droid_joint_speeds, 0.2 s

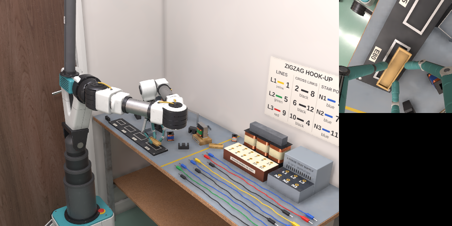R joints 92 66 -88 138 -100 89 -111, 355 -208 843, 12 -3 -99, 99 4 12, 36, tips 0 -23 200, 21 13 200, -22 13 200. Torso joints 269. Base. Camera -623 -1761 1837, 51 75 -42, 82 -57 0

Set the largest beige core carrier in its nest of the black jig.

[0.00, 0.00, 0.00, 0.00, 0.00, 0.00, 0.00, 0.88, 0.000, 0.000, 0.000, 0.000, 0.000, 0.000, 0.000, 0.000, 0.000, 0.000, 0.000, 0.000, 0.00]
